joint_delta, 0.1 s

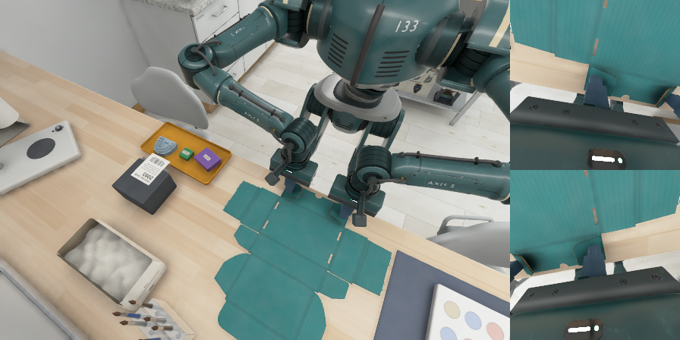R joints 84 24 -99 108 77 -81 85, 400 -46 31, 7 0 -100, 1 -100 0, 0. L joints 84 37 -99 114 76 -80 80, 402 114 31, 7 0 -100, 1 -100 0, 0. Torso joints 396. Base. Camera 730 66 646, -45 -31 -83, -50 86 -5

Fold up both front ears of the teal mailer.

R489495486491486515501501 L486495491493483512502500
